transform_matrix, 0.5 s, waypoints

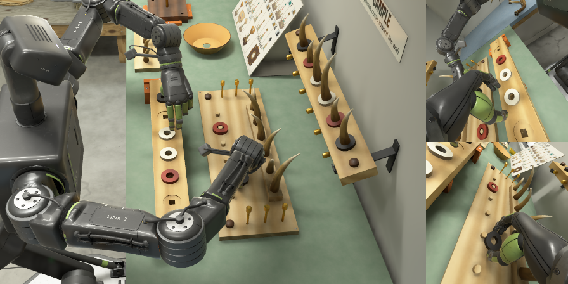R 517 15 17, 0 1 -100, 26 97 1, 45, tips 15 16 124, 23 76 125, 6 76 125, -10 40 66, -21 39 59. L 345 171 101, 1 -1 -100, -16 99 -1, 54, tips 15 -12 125, 24 -81 125, 7 -81 125, -10 -40 66, -22 -39 59. Base. Camera 305 -970 1089, 10 72 -69, 99 -12 2
right matrix: -0.966 0.257 0.003 0.517 0.257 0.966 0.011 0.015 0.000 0.012 -1.000 0.017; gripper: 0.045; thumb: 0.015 0.016 0.124; index: 0.023 0.076 0.125; middle: 0.006 0.076 0.125; ring: -0.010 0.040 0.066; little: -0.021 0.039 0.059
left matrix: -0.988 -0.157 0.007 0.345 -0.157 0.988 -0.013 0.171 -0.005 -0.014 -1.000 0.101; gripper: 0.054; thumb: 0.015 -0.012 0.125; index: 0.024 -0.081 0.125; middle: 0.007 -0.081 0.125; ring: -0.010 -0.040 0.066; little: -0.022 -0.039 0.059
base: 0.000 0.000 0.000

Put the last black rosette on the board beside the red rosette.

right matrix: -0.966 0.259 0.003 0.517 0.259 0.966 0.012 0.015 0.000 0.012 -1.000 0.016; gripper: 0.023; thumb: 0.018 0.052 0.113; index: 0.022 0.057 0.121; middle: 0.006 0.058 0.119; ring: -0.010 0.040 0.063; little: -0.020 0.039 0.056
left matrix: -0.831 -0.557 0.011 0.443 -0.557 0.830 -0.010 0.207 -0.004 -0.014 -1.000 0.071; index: 0.023 -0.082 0.125; little: -0.021 -0.040 0.059
